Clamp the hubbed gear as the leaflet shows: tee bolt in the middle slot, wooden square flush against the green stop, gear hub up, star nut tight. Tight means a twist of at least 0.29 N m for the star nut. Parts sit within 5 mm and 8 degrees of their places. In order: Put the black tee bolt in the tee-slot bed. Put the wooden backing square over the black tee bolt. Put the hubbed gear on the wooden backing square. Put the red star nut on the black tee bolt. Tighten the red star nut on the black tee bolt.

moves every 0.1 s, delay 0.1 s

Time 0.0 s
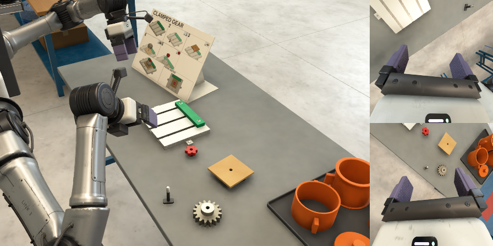C537 R471648443540575553591463484094e448665355 L454650538523593471484474405094e389640603

hold
B501500495
B505500481
B509500463
B513500448
B515501439
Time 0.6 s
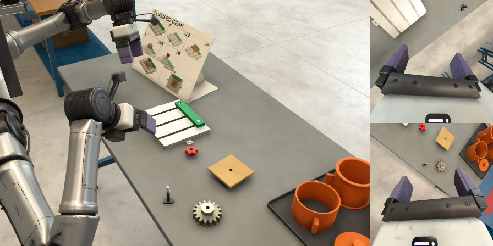C537 R471648436544575550590463477094e443665351 L461650532521593469477474406094e398640602

B515502436
B514502441
B511502452
B507502468
B503501486
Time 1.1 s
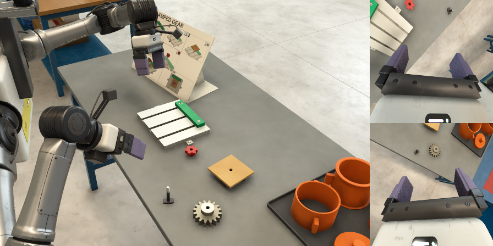C537 R467648416553575540583463459094e421665339 L477650512514593466458474413094e430640594

hold
hold
hold
hold
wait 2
R501501501
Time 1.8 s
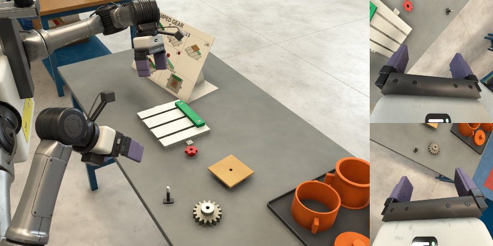C537 R466648415553575539583463458094e418665338 L477650512513593466457474413094e434640592

R503502503501501501500
R504503504503502502500e504502502
R505503505503502502500e507506503
R506505506504502502500e506506504
R507506508504503502500e506503504
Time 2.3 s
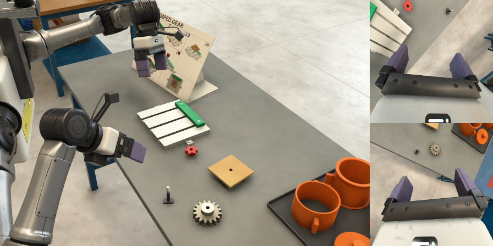C537 R468650417553575540583466455094e420666339 L477650511513593466457474413094e434640592

R508507509504504503500e508503504
R509508511505504503500e509504505
R510509513505504504500e510504504
R510509514505504504500e512502506
R511510516506504504500e512502507
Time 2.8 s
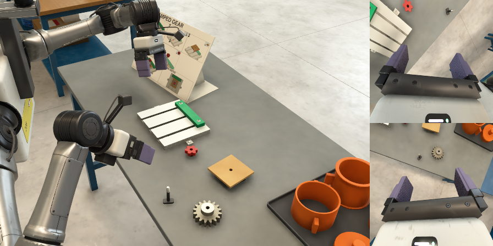C537 R472654422551575543581475447094e424667341 L477650512513593466457474413094e434640592

R511511517506505505500e513502507
R511512519505505505500e515501508
R511513520505505505500e515500508
R510513521505505505500e515499508
R510514521504505505500e516497509
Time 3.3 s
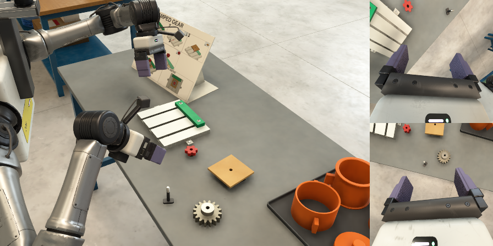C537 R478660432548575546578488438094e432668345 L477650512513593466457474413094e434640592

R509515521504505505500e515496509
R509516522504505505500e515495509
R508516522503505504500e515493509
R507516521502505504500e515491509
R506517520502505504500e515491510
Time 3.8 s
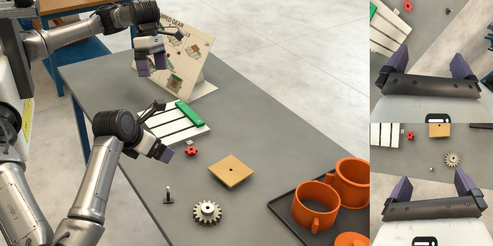C537 R483668444546576546572499431094e440666350 L477650512513593466457474413094e434640592

R506517518501505503500e514490508
R505517516501505503500e513488509
R505517515500505503500e513487509
R505518513500505503500e512487509
R505517511499505502500e511488507
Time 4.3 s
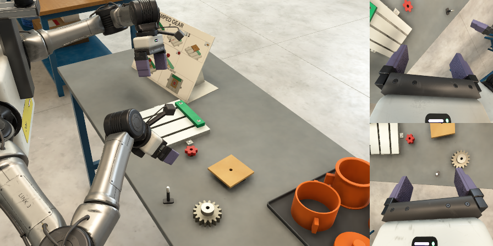C537 R486677453545578543565504424094e448660356 L477650511513593466457474413094e434640592

R504517508499505501500e510486508
R503516506499505501500e509484508
R504515503498505501500e508485507
R504514501498505501500e507486507
R504513500498504500500e505488504
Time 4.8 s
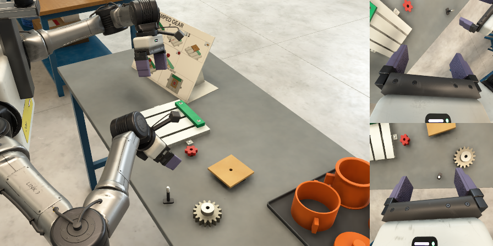C537 R488686457547581537557504418094e453652360 L477650512513593466457474413094e434640592

R504512499499504500500e504488504
R504511498499504500500e504488504
R503510497498503500500e504490503
R503508497498503500500e502490502
R503506497e502490504
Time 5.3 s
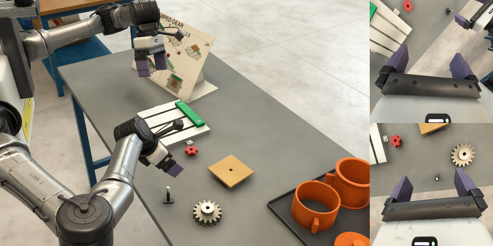C537 R491693457549582531551502414094e455646362 L477650512513593466457474413094e434640592

R502505497499502500500e501493501
R501504498e501495501
R501503499499501500500
R501501499
hold
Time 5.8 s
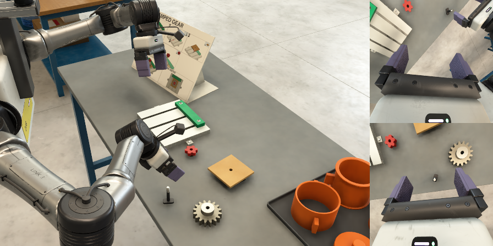C537 R492695455550582528548500412094e456643363 L477650511513593466457474413094e434640592

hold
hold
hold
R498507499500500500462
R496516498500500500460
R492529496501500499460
